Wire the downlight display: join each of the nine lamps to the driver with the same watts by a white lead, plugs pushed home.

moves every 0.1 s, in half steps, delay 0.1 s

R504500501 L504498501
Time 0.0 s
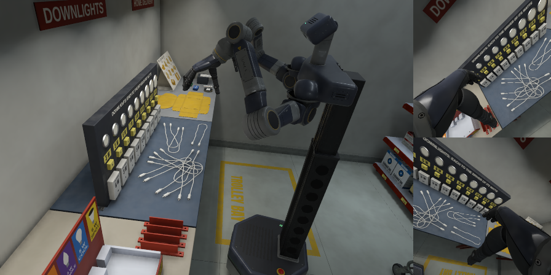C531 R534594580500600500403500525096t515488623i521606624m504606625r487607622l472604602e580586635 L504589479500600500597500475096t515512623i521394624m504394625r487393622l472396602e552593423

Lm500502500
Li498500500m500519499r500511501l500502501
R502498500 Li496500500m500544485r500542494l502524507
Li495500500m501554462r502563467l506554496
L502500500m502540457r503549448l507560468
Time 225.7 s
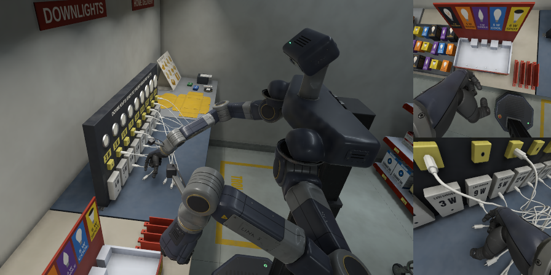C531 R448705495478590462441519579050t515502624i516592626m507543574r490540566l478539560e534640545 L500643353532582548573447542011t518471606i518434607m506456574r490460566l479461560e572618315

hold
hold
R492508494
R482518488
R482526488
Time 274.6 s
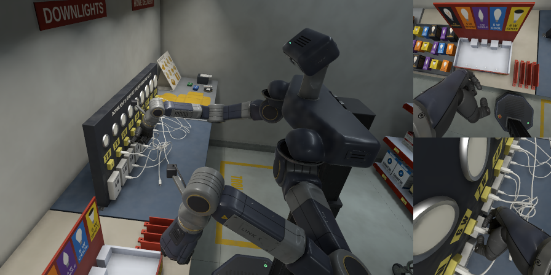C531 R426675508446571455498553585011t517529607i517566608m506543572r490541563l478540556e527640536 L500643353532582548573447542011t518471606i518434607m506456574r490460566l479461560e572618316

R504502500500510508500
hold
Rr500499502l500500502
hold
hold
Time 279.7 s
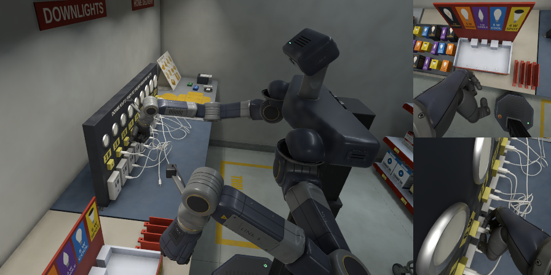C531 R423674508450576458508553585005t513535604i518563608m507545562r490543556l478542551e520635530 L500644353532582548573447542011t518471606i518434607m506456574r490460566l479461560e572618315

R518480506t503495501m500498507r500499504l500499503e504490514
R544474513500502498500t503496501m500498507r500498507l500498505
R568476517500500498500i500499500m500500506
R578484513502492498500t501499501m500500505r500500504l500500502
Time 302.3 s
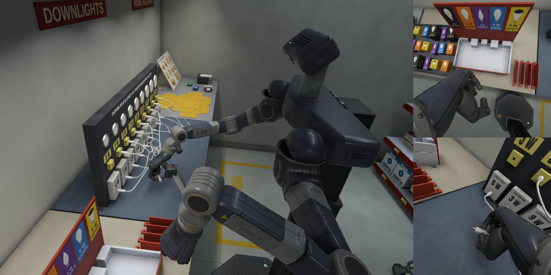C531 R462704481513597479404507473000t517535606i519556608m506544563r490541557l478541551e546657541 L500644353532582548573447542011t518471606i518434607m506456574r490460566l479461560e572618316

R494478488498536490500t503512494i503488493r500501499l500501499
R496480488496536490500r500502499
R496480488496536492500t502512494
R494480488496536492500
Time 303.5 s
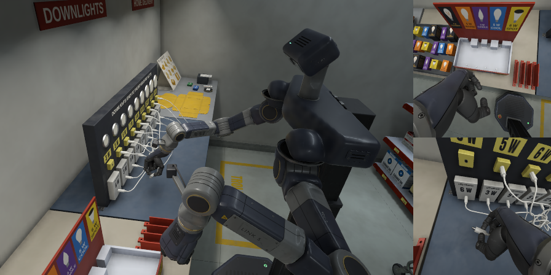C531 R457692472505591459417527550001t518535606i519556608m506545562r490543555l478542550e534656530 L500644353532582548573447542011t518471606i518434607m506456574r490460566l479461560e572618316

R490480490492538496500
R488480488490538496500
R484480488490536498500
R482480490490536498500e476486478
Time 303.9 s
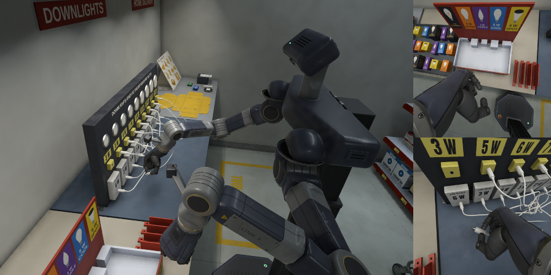C531 R453687469495588453435534569001t517535606i519556608m506545562r490543555l478542550e529655525 L500643353532582548573447542011t518471606i518434607m506456574r490460566l479461560e572618316

R482480490490536498500
R482480490492538498500
R482480490492538500500
R482480490490536500500
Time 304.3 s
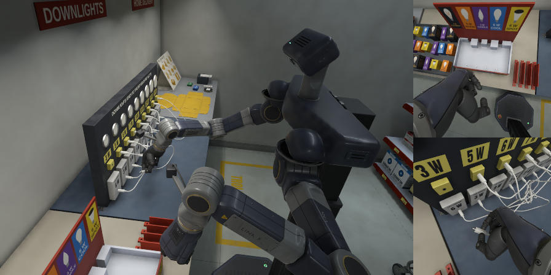C531 R448683466483585450457539581001t517535606i519556608m506545562r490543555l478542550e524652519 L500643353532582548573447542011t518471606i518434607m506456574r490460566l479461560e572618316

R482480490490536500500
R482478490490538502500
R484478488490538502500e480484472
R482480488490538504500t503514493i503487491m500500501e480482472
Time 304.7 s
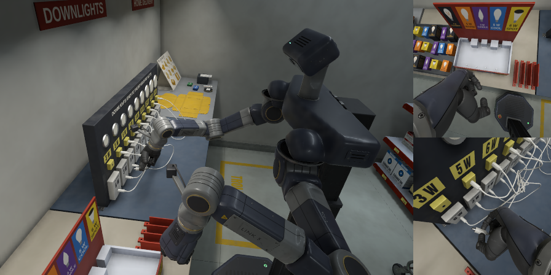C531 R443679464468581450481546587001t517535606i519556608m506545562r490543555l478542550e521650513 L500644353532582548573447542011t518471606i518434607m506456574r490460566l479461560e572618315

R480482490492536504500t503515492i503485490e482482470
R478484490492534504500t504516491i504484489e482482468
R472486490494528502500t504518490i504483488
R464492492496518502500t504515492i503485491
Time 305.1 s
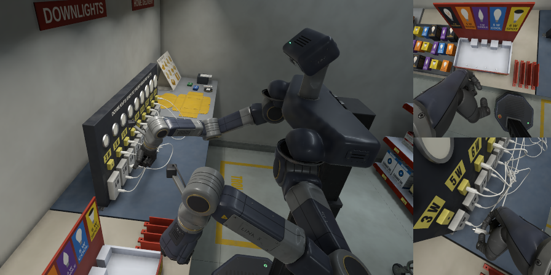C531 R438675461454577456503551586001t517535606i519556608m506545563r490543555l478542550e517646506 L500644353532582548573447542011t518471606i518434607m506456574r490460566l479461560e572618316

R466496494498510502500t504518490i504483489
R474500498t505520488i505481486
R484500500t505523486i505479484
Rt506525483i506477482
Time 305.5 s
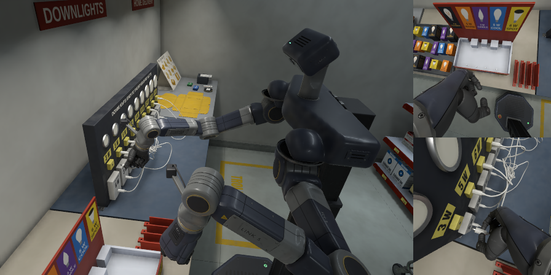C531 R430675460451576458508552585000t517535606i519556608m506545563r490543555l478542550e514642502 L500644353532582548573447542011t518471606i518434607m506456574r490460566l479461560e572618315

Rt505526482i506476480
hold
hold
R492502504500498500500
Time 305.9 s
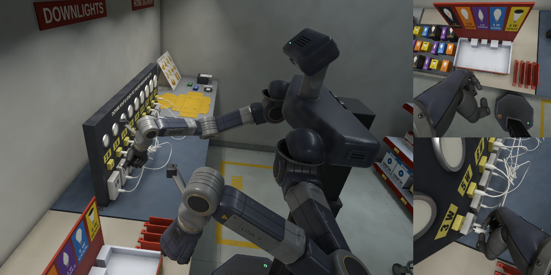C531 R430675460451576458508552585000t517536606i519556608m506545563r490543555l478542550e514642502 L500643353532582548573447542011t518471606i518434607m506456574r490460566l479461560e572618315

R480504506
R476502506500496500500
R478502506500496500500
R484502504t506524484i506477482
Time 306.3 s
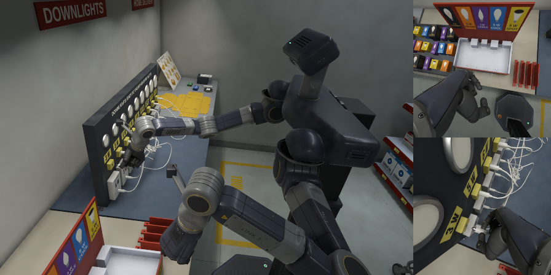C531 R426676461452576457506552585000t517536606i519556608m506545563r490543555l478542550e513640500 L500644353532582548573447542011t518471606i518434607m506456574r490460566l479461560e572618315

R488498502t505520487i505480485m500501499
R492498502t504516491i503484489m500501498r500501498l500501499
R496498502t504512494i503487493r500501499
R498498502t504514492i503485490
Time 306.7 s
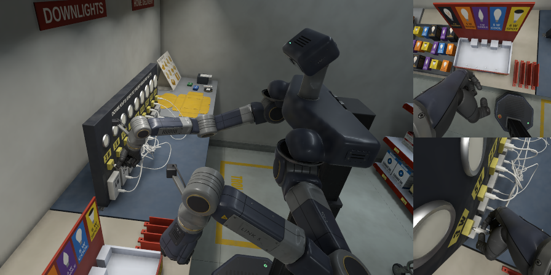C531 R423676461452576456505552585001t517535606i519556608m506546561r490544554l478543550e512638498 L500643353532582548573447542011t518471606i518434607m506456574r490460566l479461560e572618315

Rt504517490i504483488m500499501r500500501l501499501
Rt505520488i505481486
Rt505522486i505479484
Rt506526482i507476480m500500501
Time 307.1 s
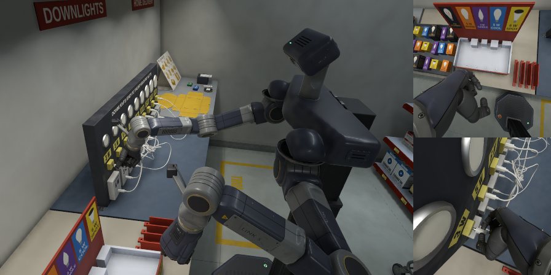C531 R423676461452576456505552585000t517535606i519556608m506545562r490544555l478542550e512638498 L500643353532582548573447542011t518471606i518434607m506456574r490460566l479461560e572618316

R498494502t506527481
R498492502i507475479
R498490502
R498488502
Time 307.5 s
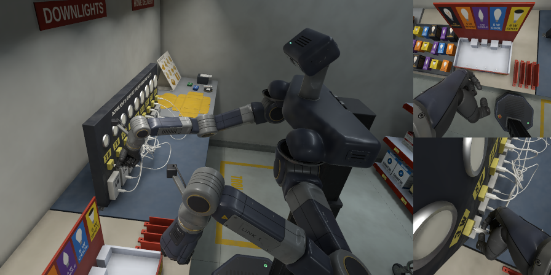C531 R423676461452576456506552585000t517536606i519556608m506545562r490544555l478542550e512637498 L500643353532582548573447542011t518471606i518434607m506456574r490460566l479461560e572618316

R498488502
R498486502
hold
hold
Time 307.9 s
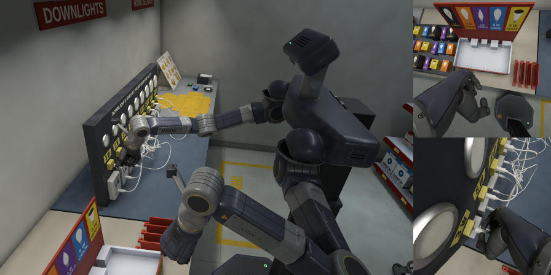C531 R423675461453577456506552585000t517536606i518557608m506545563r490544555l478542550e512637498 L500643353532582548573447542011t518471606i518434607m506456574r490460566l479461560e572618316

R496492500t505527479i507473478
hold
R494494500
R494494502
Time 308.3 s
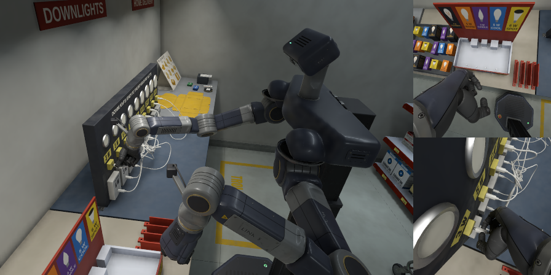C531 R422675461453577456506552585000t517537606i518557608m506545563r490544555l478542550e512637497 L500643353532582548573447542011t518471606i518434607m506456574r490460566l479461560e572618316

R492490504
R490488506
R490488504
R486488500
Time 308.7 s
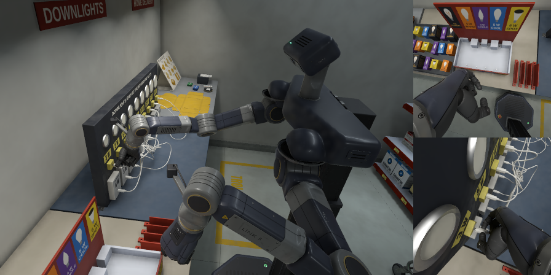C531 R422675462453577457506552585000t515537606i518558608m506545563r490544555l478542550e511636497 L500643353532582548573447542011t518471606i518434607m506456574r490460566l479461560e572618316

R482488500
R478488498
R474488500
R476488502
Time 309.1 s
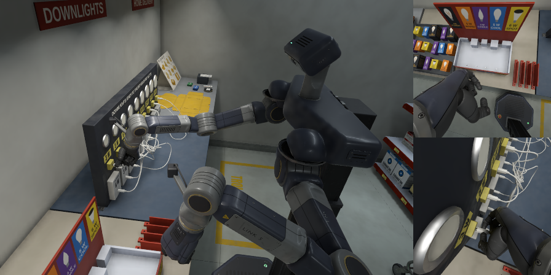C531 R420674461453577457506552585000t513538605i518559608m506545563r490544555l478542550e511634495 L500643353532582548573447542011t518471606i518434607m506456574r490460566l479461560e572618316

R482488500
R482486498
R486488500
R490490500
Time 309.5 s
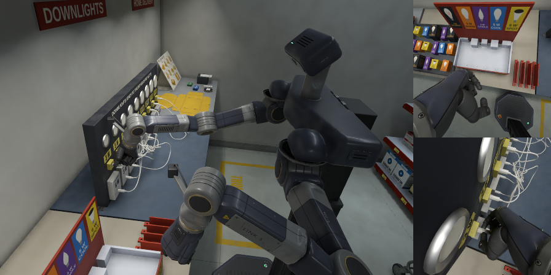C531 R420674461453577457507552585000t513539604i518559608m506545563r490544555l478542550e510633494 L500643353532582548573447542011t518471606i518434607m506456574r490460566l479461560e572618316

hold
hold
hold
R494494500t508522486i506473482m500500501r500499501l500500501
R500496502t505506502i502490499m500499505l501498502
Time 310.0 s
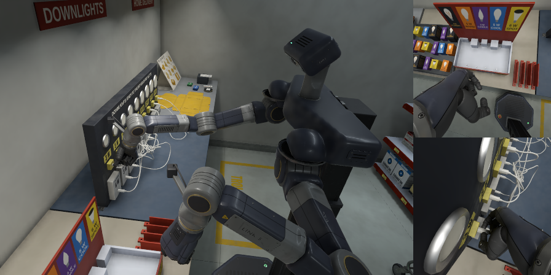C531 R420674461453577457507552585000t513539605i518559608m506545563r490544556l478542550e510634495 L500643353532582548573447542011t518471606i518434607m506456574r490460566l479461560e572618316

R500498500t501483511i498515508m500501507r500498505l501497505
Rt501471511i497525508m500499509r500498506l501498508
R498502498t500470508i496530506m500499507r500498506
R504498504t500483502i498516502r499499504
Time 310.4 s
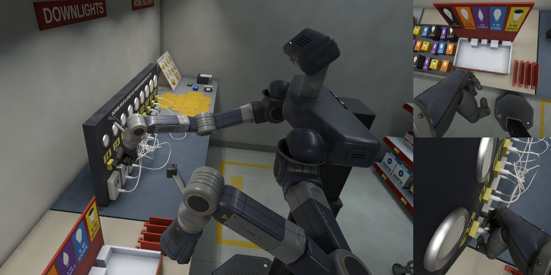C531 R419674461452576457506552585028t515518616i516577617m506544571r490541561l479539557e511634495 L500644353532582548573447542011t518471606i518434607m506456574r490460566l479461560e572618315

R510490508t500495500i499504500r499500505
R520482512i500498500m500500502r500500505
R544474517500500498500m500500501r500500506e507516538
R570474519r500500501e515530554
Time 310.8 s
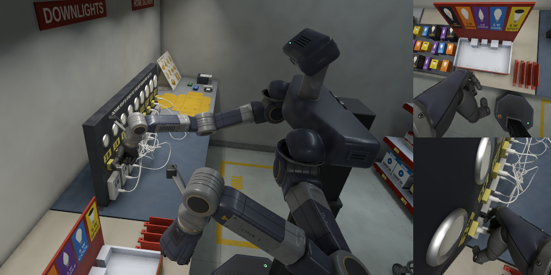C531 R422671462452576457506552585042t515508617i515586618m506544575r490540567l479539559e512636500 L500644353532582548573447542011t518471606i518434607m506456574r490460566l479461560e572618315

R590484525502496498500r500500498e525544558
R598496529504492498500r500500498e535552558
R595506539508488500500r500500498e543552561
R593514545510484500500e549552561
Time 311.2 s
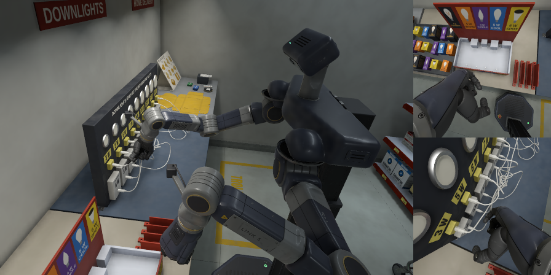C531 R441669467454578457503550587042t515508617i515586618m506544575r490540567l479539559e519647513 L500643353532582548573447542011t518471606i518434607m506456574r490460566l479461560e572618315

R593516549510482500500e555550559
R593518551510480500500e563548557
R593518551512480500500e569544555
R595518551512482502500e575542551
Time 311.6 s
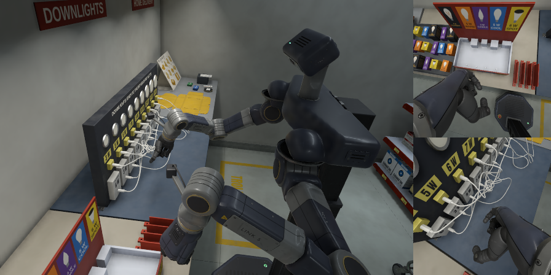C531 R461673478459581457490543590042t515508617i515586618m506544575r490540566l479540559e533658526 L500643353532582548573447542011t518471606i518434607m506456574r490460566l479461560e572618316

R593520553510482502500e583542547
R591520551510480502500e591540541
R591518551510480502500e600536535
R591518551510482502500e610532529
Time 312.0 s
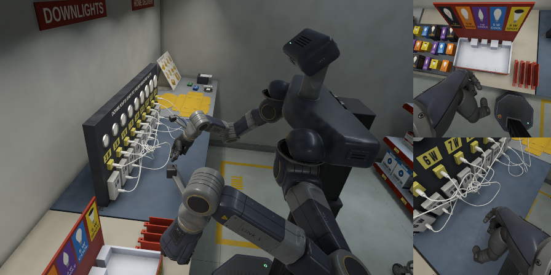C531 R481677489464583458476535591042t515508617i515586618m506544575r490540566l479540559e553667535 L500643353532582548573447542011t518471606i518434607m506456574r490460566l479461560e572618316

R587518547510482502500e614526523
R577514541510484504500e610516517
R558510531506488502500
R538506520504494500500
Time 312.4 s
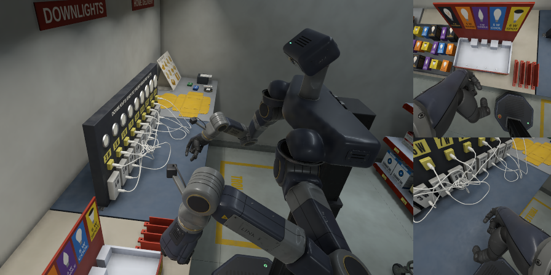C531 R498680498466585459464528589042t515508617i515586618m506544575r490540566l479540559e577671539 L500643353532582548573447542011t518471606i518434607m506456574r490460566l479461560e572618315

R520504512502498500500
hold
hold
hold
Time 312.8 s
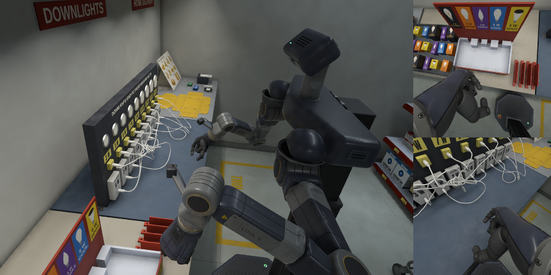C531 R502681500467585460462527589042t515508617i515586618m506544575r490540566l479540559e580671539 L500644353532582548573447542011t518471606i518434607m506456574r490460566l479461560e572618315

hold
hold
hold
hold
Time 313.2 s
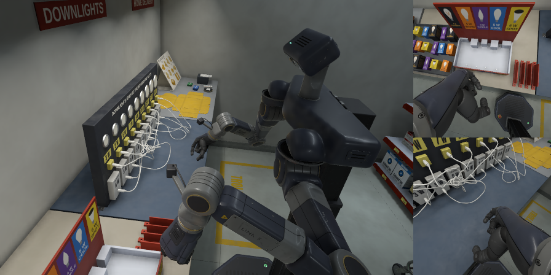C531 R502681500467585460462527589042t515508617i515586618m506544575r490540566l479540559e580671539 L500643353532582548573447542011t518471606i518434607m506456574r490460566l479461560e572618315

hold
hold
hold
hold
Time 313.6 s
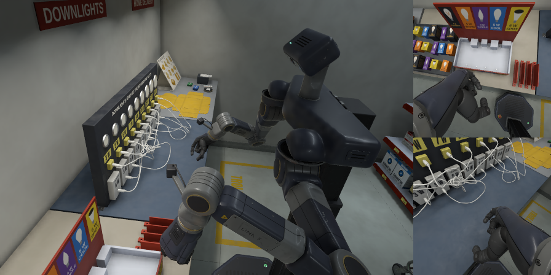C531 R501681500467585460463527589042t515508617i515586618m506544575r490540566l479540559e580671539 L500643353532582548573447542011t518471606i518434607m506456574r490460566l479461560e572618315

done
